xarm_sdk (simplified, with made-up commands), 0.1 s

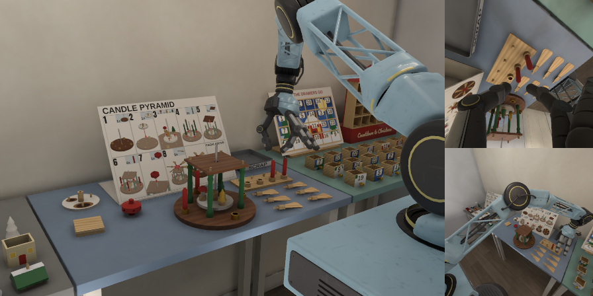R 783 -296 129, -21 29 -94, -89 -45 6, 29, tips 0 -27 176, 30 125 157, 0 25 178, -30 122 159. Camera -199 604 534, 78 -54 -30, -56 -83 3
arm.set_servo_cartesian([783.0, -296.4, 129.1, 176.2, 20.4, -64.7])
arm.set_gripper_position(163)
arm.move_thumb(0.0, -27.5, 175.5)
arm.move_index(30.3, 124.9, 156.9)
arm.move_middle(0.0, 25.1, 178.4)
arm.move_ring(-30.3, 122.4, 159.1)

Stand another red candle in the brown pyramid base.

arm.set_servo_cartesian([780.7, -290.8, 112.8, 176.4, 19.9, -65.2])
arm.set_gripper_position(166)
arm.move_thumb(0.0, -27.6, 175.5)
arm.move_index(30.3, 124.2, 156.8)
arm.move_middle(0.0, 25.0, 178.4)
arm.move_ring(-30.3, 125.2, 156.4)
